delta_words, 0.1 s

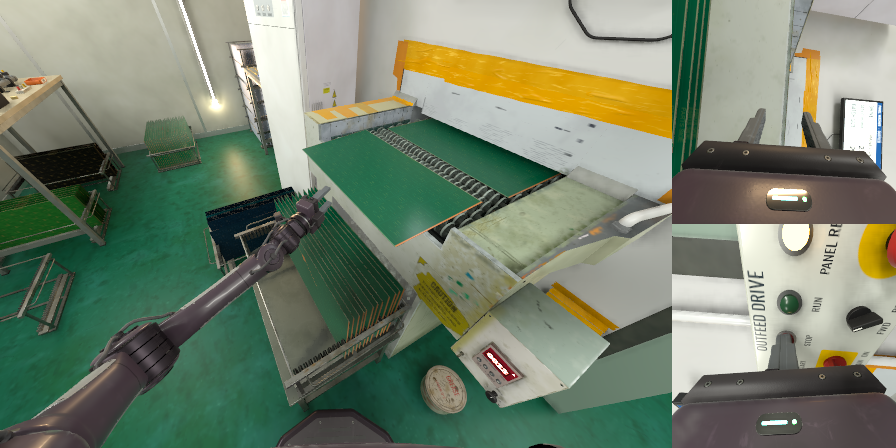R 803 -29 293, 77 -4 64, 13 99 -9, 0. L -31 455 592, 54 -6 84, -6 -100 -4, 52. Base. Head -2 44. Camera 1320, 0 70 72, 100 0 0

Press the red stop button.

R left 6 down 1 near 5 tipaway 0 open 1 L right 1 down 1 away 1 tipaway 0 B500500500
